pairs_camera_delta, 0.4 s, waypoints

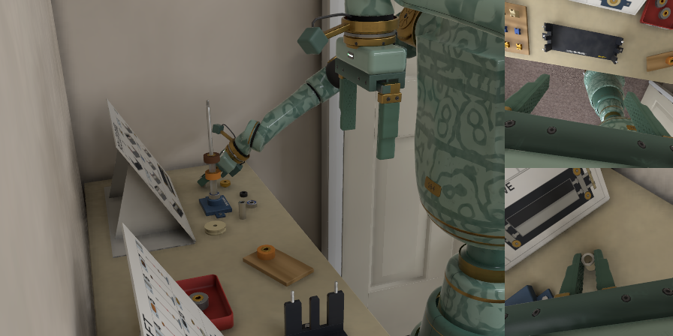R -139 34 1664, -72 58 39, 19 -37 91, 17. L 149 -45 770, 4 93 38, -24 -36 90, 110. Base. Camera 671, -4 -93 -37

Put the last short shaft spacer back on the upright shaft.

R: position x=+26 y=-124 z=-72 rotation rx=+0.1 ry=+5.5 rz=+2.5 grip=-7 | L: position x=+0 y=+0 z=+0 | base forward=+0 left=+0 turn_left=+0.0
